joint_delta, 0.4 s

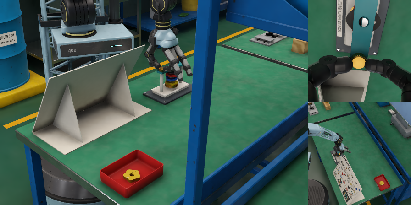R joints -7 18 27 127 -13 37 12, 488 253 976, 1 1 -100, 86 51 2, 18, tips 0 -23 157, 30 115 165, 0 18 159, -30 114 165. Torso joints 485. Base. Camera 1905 -309 1640, -83 31 -47, 34 94 2

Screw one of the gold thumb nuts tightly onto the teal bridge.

R406490398502537496894485t500511495i500487508m500483492r500487508 B500500500
